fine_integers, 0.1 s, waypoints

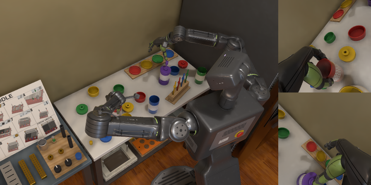R 604 -21 1075, 0 0 -100, 91 42 0, 96, tips 15 -12 123, 24 105 124, 6 106 125, -10 40 66, -21 39 59. L 442 315 931, 0 0 -100, -98 19 0, 53, tips 15 -10 124, 23 -78 125, 6 -78 125, -11 -42 56, -22 -42 51. Base. Camera -442 676 2148, 57 -32 -75, -44 -90 5
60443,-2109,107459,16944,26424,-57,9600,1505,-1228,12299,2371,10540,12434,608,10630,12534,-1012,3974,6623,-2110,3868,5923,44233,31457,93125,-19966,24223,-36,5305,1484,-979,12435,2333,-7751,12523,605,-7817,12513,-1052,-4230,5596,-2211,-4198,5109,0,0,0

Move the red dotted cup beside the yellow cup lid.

60495,-2031,107413,16880,26420,-62,9600,1492,-1200,12307,2376,10543,12432,543,10631,12533,-1018,3992,6581,-2076,3869,5926,44153,31475,93035,-19991,24206,-14,5756,1474,-635,12440,2340,-8163,12532,605,-8131,12525,-980,-4185,5645,-2148,-4111,5169,-28,-18,-2
